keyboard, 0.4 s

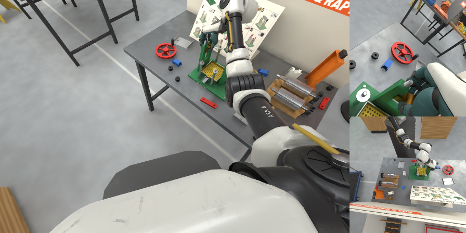R 160 489 634, 0 100 0, -76 0 64, 21, tips 15 29 124, 21 65 125, 4 65 125, -12 63 121, -28 63 109. Base. Camera 637, 0 89 46, 100 -1 0

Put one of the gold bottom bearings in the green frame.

> d1 f26 x15 thumb 0 -5 2 index 0 2 1 middle 0 1 0 ring 0 1 0
